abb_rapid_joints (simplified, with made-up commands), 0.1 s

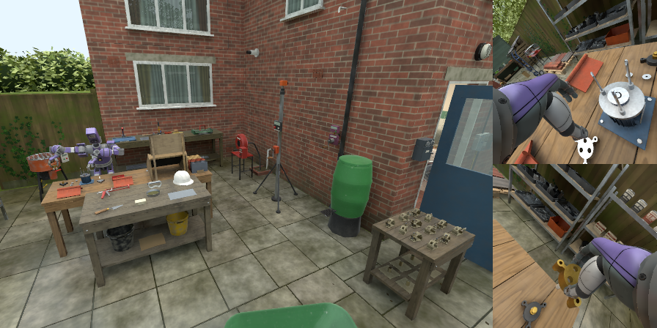R joints 157 71 -108 107 64 -109 96, 489 -439 1037, 2 -5 -100, 33 -94 6, 42, tips 15 17 125, 24 76 126, 6 72 126, -10 43 56. L joints 121 27 -80 105 62 -70 48, 547 -43 955, 4 -4 -100, -83 55 -6, 68, tips 15 -5 125, 24 -89 126, 6 -88 125, -10 -41 66. Torso joints 335. Base. Camera 4045 544 2097, -85 40 -34, 42 91 1
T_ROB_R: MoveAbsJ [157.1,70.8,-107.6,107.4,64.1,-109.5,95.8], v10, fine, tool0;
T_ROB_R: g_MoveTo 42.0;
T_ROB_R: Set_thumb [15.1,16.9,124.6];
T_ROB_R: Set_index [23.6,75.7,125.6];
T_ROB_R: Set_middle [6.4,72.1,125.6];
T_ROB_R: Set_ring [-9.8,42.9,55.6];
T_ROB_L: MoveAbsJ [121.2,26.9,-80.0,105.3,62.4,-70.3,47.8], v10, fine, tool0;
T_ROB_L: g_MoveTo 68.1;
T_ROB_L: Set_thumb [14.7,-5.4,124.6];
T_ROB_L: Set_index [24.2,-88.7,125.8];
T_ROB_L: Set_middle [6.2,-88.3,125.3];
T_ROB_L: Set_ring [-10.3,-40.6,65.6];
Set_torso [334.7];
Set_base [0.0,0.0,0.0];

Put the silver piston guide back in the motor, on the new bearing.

T_ROB_R: MoveAbsJ [157.2,70.8,-107.5,107.4,64.2,-109.7,95.8], v20, fine, tool0;
T_ROB_R: g_MoveTo 26.6;
T_ROB_R: Set_thumb [15.7,40.9,119.6];
T_ROB_R: Set_index [21.8,64.4,123.5];
T_ROB_R: Set_middle [6.4,60.4,121.6];
T_ROB_R: Set_ring [-9.8,42.9,55.5];
T_ROB_L: MoveAbsJ [116.6,31.6,-82.7,106.6,57.9,-65.0,46.1], v300, fine, tool0;
T_ROB_L: g_MoveTo 68.5;
T_ROB_L: Set_thumb [14.7,-5.1,124.5];
T_ROB_L: Set_index [24.1,-88.9,125.8];
T_ROB_L: Set_middle [6.1,-88.5,125.3];
T_ROB_L: Set_ring [-10.3,-40.6,65.7];
Set_torso [335.7];
Set_base [0.0,0.1,0.0];
